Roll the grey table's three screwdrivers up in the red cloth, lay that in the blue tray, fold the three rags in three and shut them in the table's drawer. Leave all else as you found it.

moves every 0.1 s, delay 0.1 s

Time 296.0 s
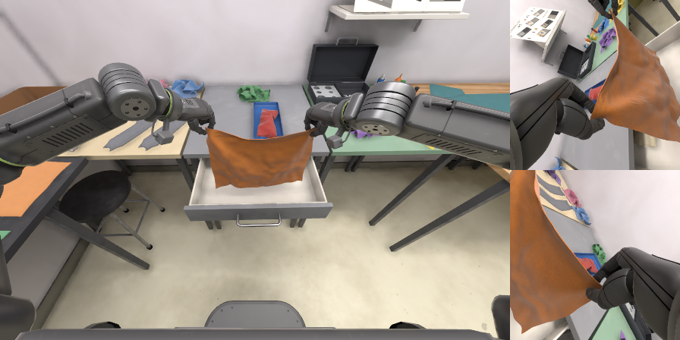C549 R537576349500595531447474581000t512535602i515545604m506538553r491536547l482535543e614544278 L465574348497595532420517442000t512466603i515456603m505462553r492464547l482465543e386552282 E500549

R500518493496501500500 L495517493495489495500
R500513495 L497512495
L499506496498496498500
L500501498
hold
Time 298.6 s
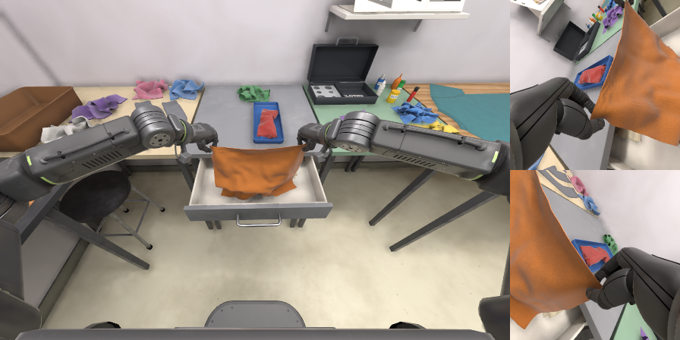C549 R536596357500597526448478583000t512535602i515545604m506538553r491536547l482535543e611552283 L464596356500597525430518431000t512466603i515456603m505462553r492464547l482465543e388561283 E500549

R500512522e488503513 L500512522
R500512522e488501513 L500511522
R500510521e488503512 L500511522
R499510521e488503512 L500510521
R500508520 L499508520
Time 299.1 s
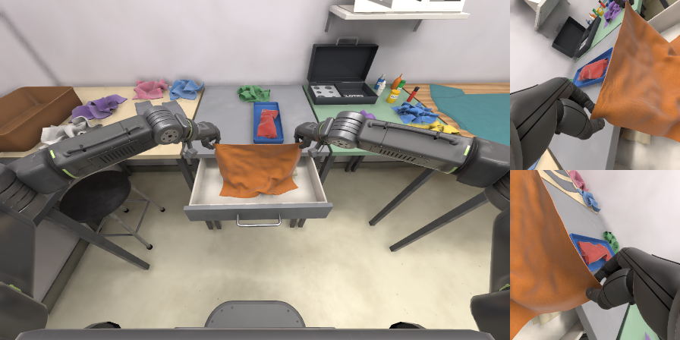C549 R536601366500597526448478583000t512535602i515545604m506538553r491536547l482535543e606553288 L464601365500597525430518431000t512466603i515456603m505462553r492464547l482465543e392562287 E500549

R499508519 L499508519
R500506518 L499506517
R500504512 L500504512
hold
hold
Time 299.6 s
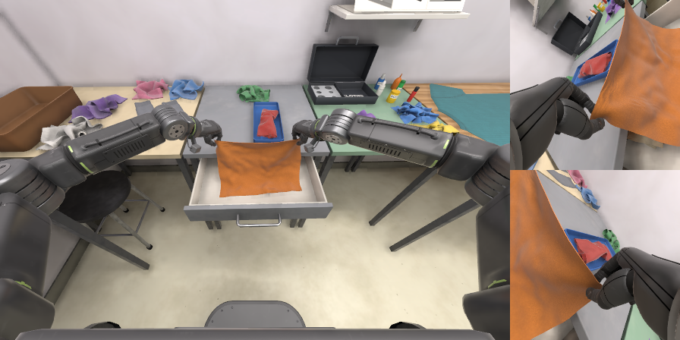C549 R536604374500597526448478583000t512535602i515545604m506538553r491536547l482535543e602555292 L463604373500597525430518431000t512466603i515456603m505462553r492464547l482465543e396564291 E500549

hold
hold
hold
hold
hold
hold
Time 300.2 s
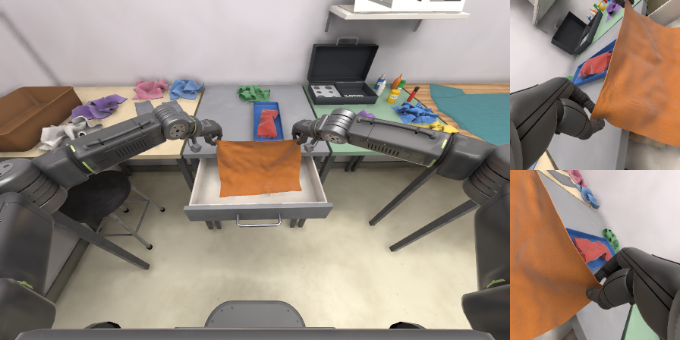C549 R536604375500597526448478583000t512535602i515545604m506538553r491536547l482535543e602555292 L463604373500597526430518431000t512466603i515456603m505462553r492464547l482465543e397564291 E500549

L500499499
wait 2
L500498501
R499500498 L500496503
R499500497 L500494505
R500501496 L500493506
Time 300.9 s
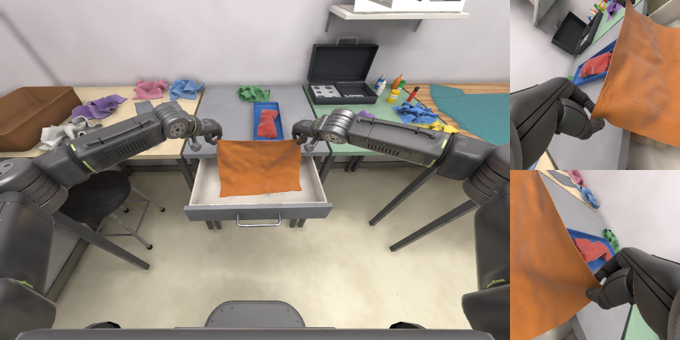C549 R536605374500597526448478583000t512535602i515545604m506538553r491536547l482535543e602555292 L463604374500597526430518431000t512466603i515456603m505462553r492464547l482465543e397564292 E500549

L500494505
hold
hold
hold
hold
